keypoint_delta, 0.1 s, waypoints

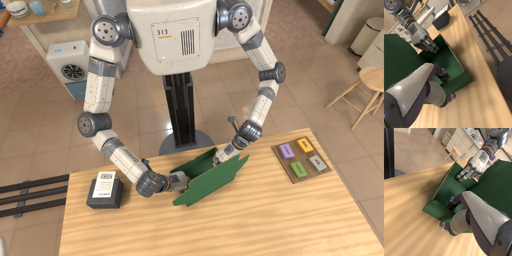R -93 921 327, 0 100 -1, 87 0 49, 28, tips 16 22 125, 23 65 125, 7 65 125, -10 44 57, -22 41 52. L 108 921 438, 0 100 -1, 88 0 48, 27, tips 15 -24 124, 24 -67 126, 7 -66 125, -10 -44 56, -22 -41 52. Base. Camera 1762, -3 82 56, 100 4 0

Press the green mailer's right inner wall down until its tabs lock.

R499503498491500497507500505t499498500i500507500m500507500r500496509l501499504 L501505499508499508492499499t500503500i499493500m500495500r499503510l501501504 B500500500
